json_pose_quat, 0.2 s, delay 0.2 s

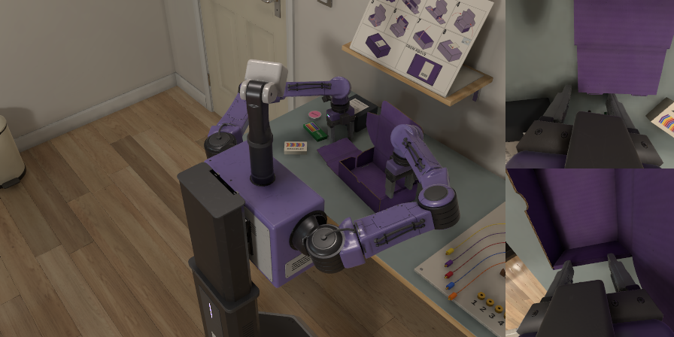R 515 -80 868, 0 0 -100, 99 -13 0, 66. L 613 300 801, -1 -12 -99, -96 27 -2, 67. Base. Camera -570 -929 2125, 40 64 -65, 82 -57 -6
{"right": {"position": [0.515, -0.080, 0.868], "rotation": [0.000, -0.751, -0.660, -0.002], "gripper": 0.066}, "left": {"position": [0.613, 0.300, 0.801], "rotation": [0.042, 0.604, -0.795, 0.044], "gripper": 0.067}, "base": [0.000, 0.000, 0.000]}

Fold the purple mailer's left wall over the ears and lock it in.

{"right": {"position": [0.517, -0.081, 0.853], "rotation": [0.000, -0.751, -0.660, 0.000]}, "left": {"position": [0.611, 0.284, 0.826], "rotation": [0.201, 0.702, -0.667, 0.150], "gripper": 0.066}}
